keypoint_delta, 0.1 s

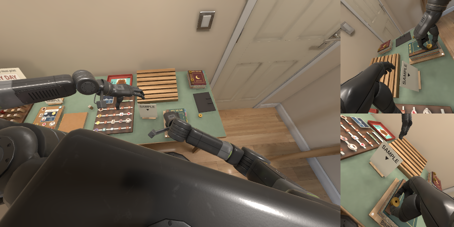R -7 589 241, 0 100 0, -25 0 97, 11, tips 15 28 124, 15 65 126, 7 43 65, -9 41 58, -22 41 53. L -204 504 330, 1 100 0, -87 1 -49, 96, tips 15 23 116, 22 -117 117, 4 -117 119, -13 -118 115, -28 -113 96. Base. Head 17 62. Camera 669, 0 88 47, 100 0 0

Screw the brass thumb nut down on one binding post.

R501500500517500504485500497t501498499i500501499m500500501r500500500l500500500 L502500500t500500500i500500500m500499499r500500500l500499499 B500500500
